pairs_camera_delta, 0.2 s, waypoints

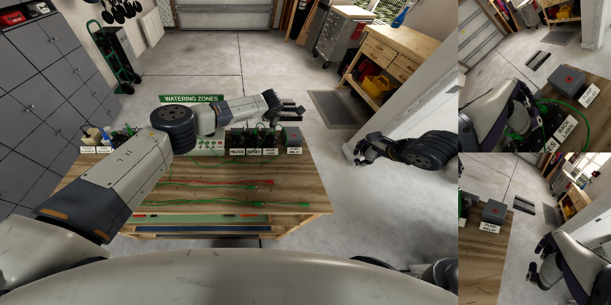R 464 23 565, -10 57 82, 37 -74 56, 10, tips 17 29 106, 18 65 107, 6 43 74, -10 40 66, -21 39 60. L 206 -118 717, 10 63 77, -34 75 -56, 3, tips 18 -34 106, 18 -60 107, 7 -44 70, -10 -41 62, -21 -40 56. Base. Head 0 53. Camera 1519, 0 -60 -80

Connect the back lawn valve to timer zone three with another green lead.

R: position x=+0 y=+0 z=+1 grip=+1 thumb thumb_x=+0 thumb_y=+0 thumb_z=+0 index index_x=+0 index_y=+0 index_z=+1 middle middle_x=+0 middle_y=+0 middle_z=+0 ring ring_x=+0 ring_y=+0 ring_z=-1 little little_x=+0 little_y=+0 little_z=+0 | L: position x=-17 y=-13 z=-7 rotation rx=-0.4 ry=+0.4 rz=-0.4 grip=+8 thumb thumb_x=+0 thumb_y=+5 thumb_z=+1 index index_x=-1 index_y=-4 index_z=+1 middle middle_x=+0 middle_y=-1 middle_z=+2 ring ring_x=+0 ring_y=+0 ring_z=+2 little little_x=+1 little_y=+0 little_z=+4 | base forward=+0 left=+1 turn_left=+0.0
